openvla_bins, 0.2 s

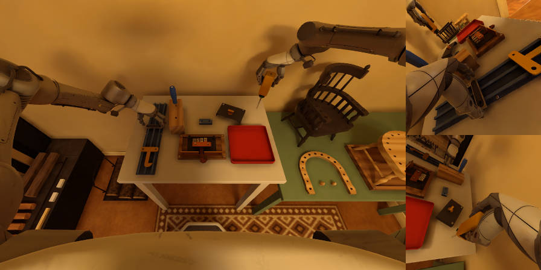R 290 -238 724, 2 54 84, -90 -36 25, 36, tips 14 23 134, 24 75 135, 7 75 135, -11 75 131. L -258 -54 827, 2 57 82, -100 1 2, 88, tips 10 2 133, 26 -102 135, 7 -103 135, -11 -46 61. Base. Head 0 55. Camera 683, 0 -57 -82

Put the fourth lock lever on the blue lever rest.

128 128 128 128 128 128 51 128 128 128 128 128 128 128 128 128 128 128 128 129 139 110 128 128 128 240 127 131 128 128 124 128 128 125 128 128 129 132 128 128 128 128 128
